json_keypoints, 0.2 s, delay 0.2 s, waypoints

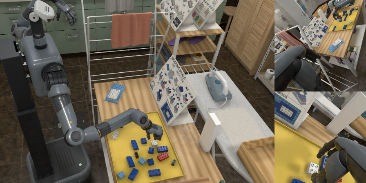R 524 -500 868, -1 0 -100, 93 -37 -1, 25, tips 17 18 123, 26 75 125, 6 43 75, -13 40 67. L 280 410 1205, 0 0 -100, -66 75 0, 96, tips 17 13 122, 29 -106 123, 6 -107 125, -18 -107 121. Base. Camera -72 -1281 2129, 37 63 -68, 89 -44 7
{"right": {"points": [525.5, -500.7, 988.4, 503.6, -492.1, 868.6, 545.2, -508.7, 868.2], "thumb": [17.0, 17.8, 123.4], "index": [26.1, 74.7, 125.0], "middle": [5.6, 43.4, 74.7], "ring": [-13.1, 40.3, 66.8]}, "left": {"points": [279.0, 409.8, 1324.7, 241.3, 453.3, 1204.5, 318.0, 366.3, 1204.9], "thumb": [16.9, 12.7, 121.9], "index": [29.1, -106.0, 123.5], "middle": [5.6, -106.9, 124.6], "ring": [-18.0, -107.0, 121.0]}, "base": [0.0, 0.0, 0.000]}

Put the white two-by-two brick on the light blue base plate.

{"right": {"points": [525.7, -513.5, 981.5, 504.3, -505.4, 861.6, 545.5, -521.9, 861.4], "index": [26.1, 74.6, 125.0], "middle": [5.6, 43.2, 74.6], "ring": [-13.3, 40.2, 66.5]}, "left": {"points": [280.1, 410.0, 1324.8, 242.3, 453.5, 1204.7, 319.0, 366.4, 1205.0]}}
